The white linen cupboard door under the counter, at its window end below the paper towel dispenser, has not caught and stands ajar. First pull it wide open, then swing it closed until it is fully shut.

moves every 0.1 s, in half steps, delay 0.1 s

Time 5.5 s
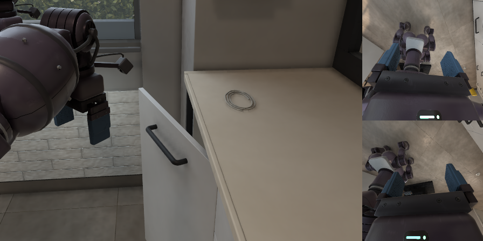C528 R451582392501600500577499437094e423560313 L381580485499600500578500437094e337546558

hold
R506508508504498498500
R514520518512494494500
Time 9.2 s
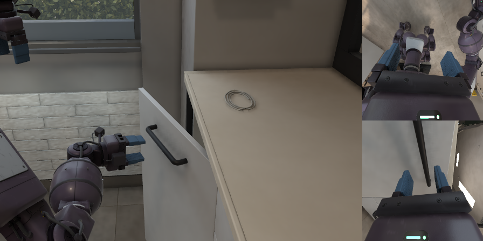C528 R471645474590509544508400504049e438637368 L381580485499600500578500437094e337546558

R550502526
R570502534500502500500e528488534
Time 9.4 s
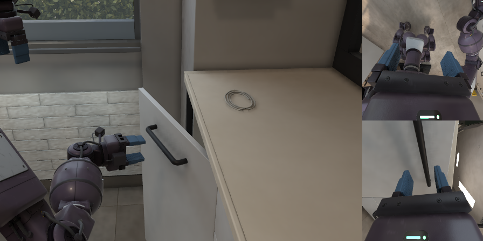C528 R472645475590509544508400504049e439636369 L381580485499600500578500437094e337546558

R568504532500502500482e528488534
R556504526
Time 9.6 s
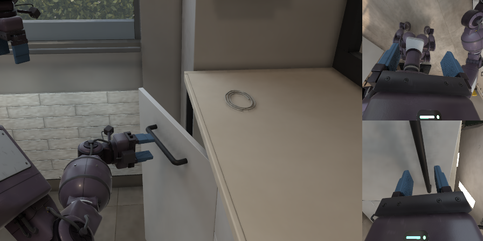C528 R479645478590509543508400504049e441636372 L381580485499600500578500437094e337546558

R540504520
R520502512
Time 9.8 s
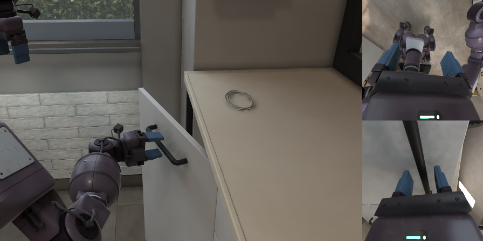C528 R485645481590508543507400504049e443635375 L381580485499600500578500437094e337546558

R506500504
hold
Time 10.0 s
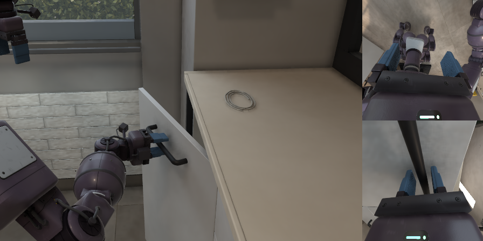C528 R488646482590508543508400504031e444634377 L381580485499600500578500437094e337546558

R500500498500500500469
hold
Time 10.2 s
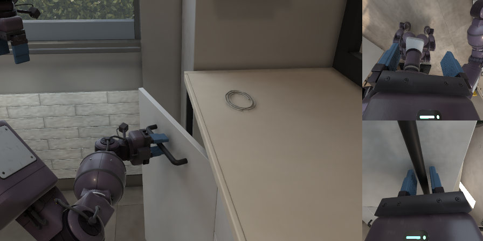C528 R488646482590509543508400504031e444634377 L381580485499600500578500437094e337546558

hold
hold
